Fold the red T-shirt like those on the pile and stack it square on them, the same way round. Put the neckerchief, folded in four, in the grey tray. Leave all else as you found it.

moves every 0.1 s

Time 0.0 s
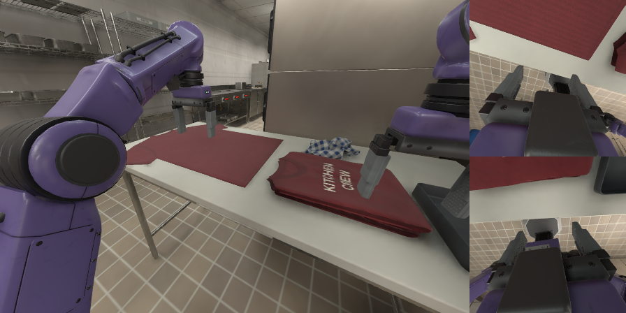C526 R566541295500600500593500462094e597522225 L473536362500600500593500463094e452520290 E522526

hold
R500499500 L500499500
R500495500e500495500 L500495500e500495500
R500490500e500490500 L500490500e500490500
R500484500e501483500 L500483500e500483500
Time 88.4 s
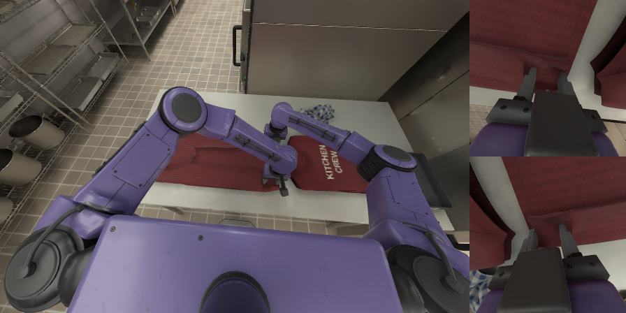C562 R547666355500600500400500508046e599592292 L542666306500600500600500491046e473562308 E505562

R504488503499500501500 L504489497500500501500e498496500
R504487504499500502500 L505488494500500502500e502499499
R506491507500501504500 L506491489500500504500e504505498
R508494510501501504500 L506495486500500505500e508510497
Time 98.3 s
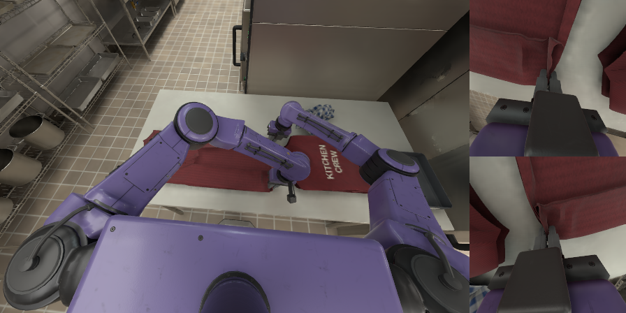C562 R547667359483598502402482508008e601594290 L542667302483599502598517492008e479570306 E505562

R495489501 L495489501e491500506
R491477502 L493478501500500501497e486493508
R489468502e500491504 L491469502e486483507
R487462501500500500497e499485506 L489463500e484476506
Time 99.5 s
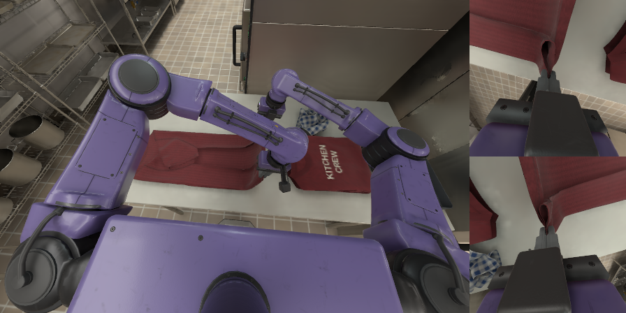C562 R531635360482598501402482508005e596580296 L526634303482598502598518492005e460549311 E505562

R471473502 L471473503
R469474502500500501500 L470474503
R468475503 L468475503500500501500e468483498
R467476503 L467477502e466485497
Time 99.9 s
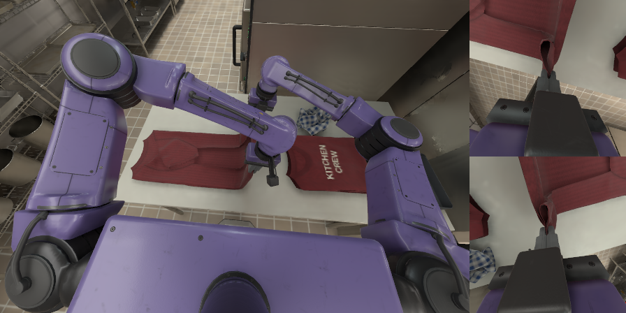C562 R522627361481598501402481509005e590575300 L517626304481598502598519492005e449541310 E505562

R466478503500500501500 L466479502e465486496
R465480502 L465481503500500502500e465488495
R464481503 L464481503
R463483503501500501500e469493507 L463483503
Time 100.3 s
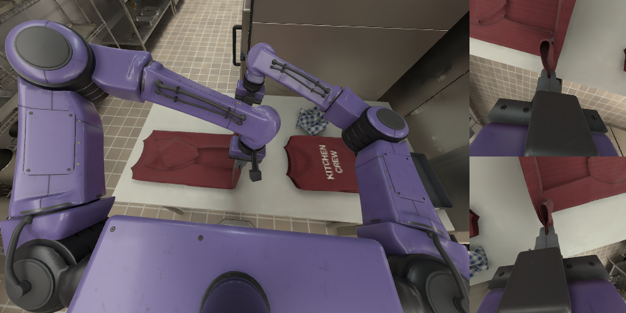C562 R508619362481598501402481509005e580571303 L503618305480598502598520492005e437537309 E505562

R463484503e468494506 L463484503
R462486502 L462486503
R463488503500500500500 L463488503500500500500
R464489503500500499500 L464489503e460499487
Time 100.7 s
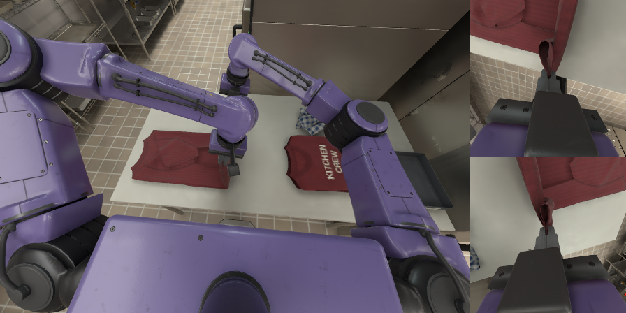C562 R497614363480598501402480509005e568568305 L492614306480598502598520492005e423533304 E505562

R468491502 L468491502500500499500
R474494502 L473493502
R481496501500500499500 L480496501
R489497501 L489498500
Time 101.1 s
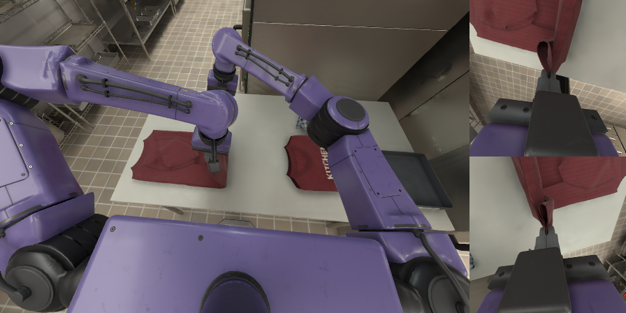C562 R487612364482598501402482509005e557566305 L482611307482598502598519492005e412534300 E505562

L496499500
hold
hold
R500500500
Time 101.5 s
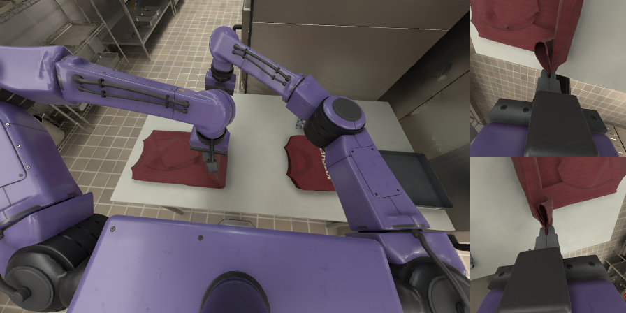C562 R486611364482598501402482509005e554565305 L480611307481598502598519492005e410534300 E505562

hold
hold
R501500500 L501500500
R502500500 B500500502
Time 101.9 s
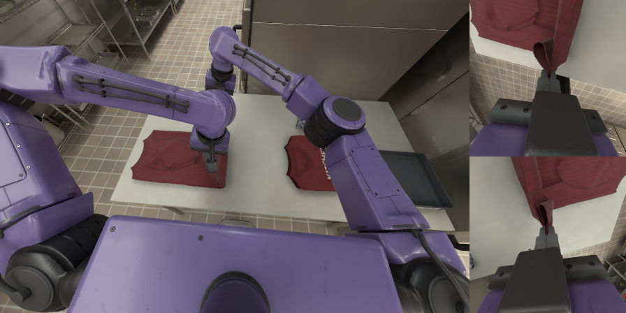C562 R486611364482598501402482509005e555565305 L481611307481598502598519492005e411534300 E505562

B500500504
R502500500 L501500500 B500500505
R503500500 L502500500500501500500 B500500506
R505500501500501500500 L503500501 B500500507
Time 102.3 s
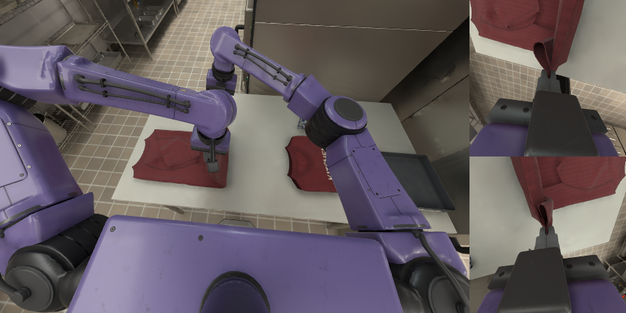C562 R487611364482598501402482509005e556565305 L481611307481598502598519491005e411534300 E505562

R507500501 L504499501500502500500 B500500509
R508499501500502500500 L505499501 B500500510
R509499500500502500500 L506500501500502500500 B500500512
R511499500500502500500 L507500501500502500500 B500500513
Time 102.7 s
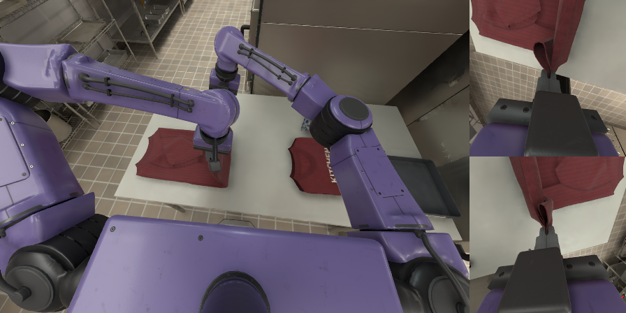C562 R489611365482598501402482511005e558565305 L483611307481598502598519489005e413534301 E505562

R513500501500502500500e513503501 L508500501500503500500 B500500514
R515500501500503500500e516504500 L509500501500503500500 B500500514
R517500501500503500500 L510500502500503500500 B500500515
R518500501500504500500 L511500502500503500500 B500500517
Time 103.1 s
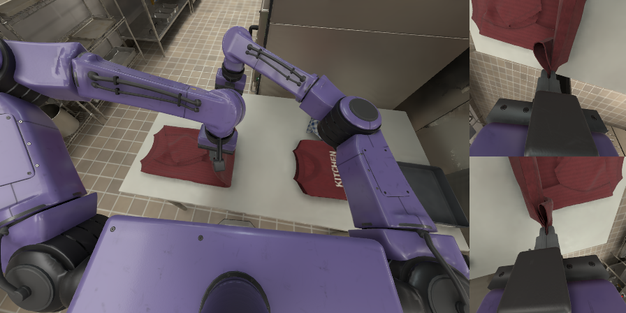C562 R494611365482598502403482514005e564566305 L486611308481598503597519486005e416533302 E505562

R519500501500503500500 L511499501500504500500e509503506 B500500518
R519500500500504500500 L511500501500504499500 B500500519
R520500500500504500500 L512500501500504499500 B500500519
R522500500500504500500 L513500502500504500500 B500500521
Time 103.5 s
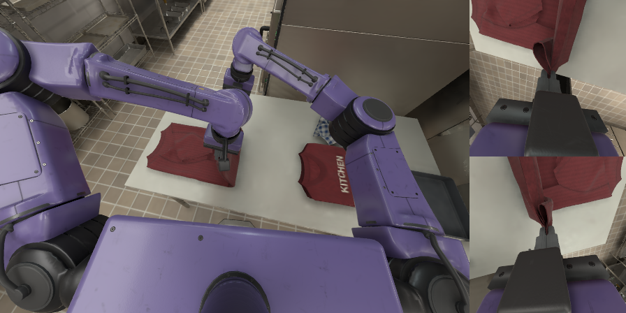C562 R501611365482598503404482519005e570566304 L490611309482598504596519481005e419535304 E505562

R524499500500504500500e521502498 L515500501500505500500 B500500522
R525500499500505500500e521503498 L516500501500505500500 B500500523
R526500498500505500500 L516500501500505500500 B500500523
R527500498500505499500 L516500501500505500500 B500500523
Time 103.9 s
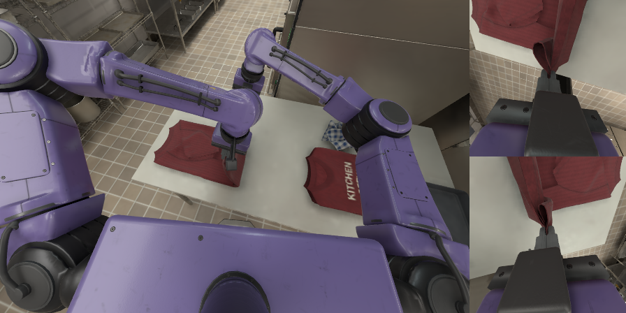C562 R509611365482598504405482524005e578567304 L495611309482598505595519476005e424535305 E505562

R528499498500505499500 L517500500500506500500 B500500524
R529499497500506500500 L517500500500506500500 B500500525
R529500497500506500500 L518500500500506500500e516503505 B500500525
R529500496500506500500 L518499500500506500500e516504505 B500500525
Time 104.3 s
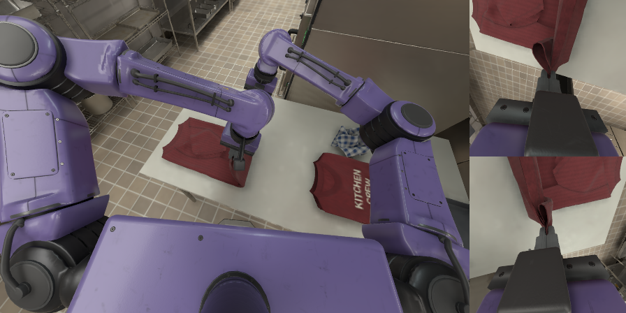C562 R520611364483598505407482531005e587566301 L501611309482598506593519469005e430535307 E505562

R530500496500506500500e525503491 L519499499500506499500e516504505 B500500526
R530500495500506500500 L519500499500506499500e517503504 B500500527
R531500494499506500500 L519500498500506499500e517503503 B500500527
R531500493500506500500 L519500498500506500500e517504503 B500500527
